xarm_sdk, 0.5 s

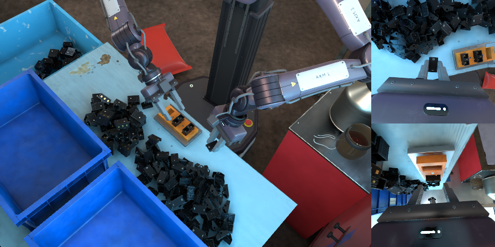R 420 72 69, 10 77 -63, -99 10 -3, 52. L 455 252 105, 32 -14 -94, -40 -91 0, 22. Base. Camera 950 458 1043, -45 -29 -85, -61 79 6
right.set_servo_cartesian([420.2, 72.0, 69.5, -177.7, 51.0, -94.1])
right.set_gripper_position(401)
left.set_servo_cartesian([454.5, 251.8, 104.5, -179.9, -20.1, -23.9])
left.set_gripper_position(170)
base.move(0.0, 0.0, 0.0)

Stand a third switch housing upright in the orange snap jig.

right.set_servo_cartesian([433.1, 49.6, 90.3, -161.7, 30.9, -63.7])
left.set_servo_cartesian([454.6, 251.7, 104.4, -179.9, -20.1, -23.9])
left.set_gripper_position(3)
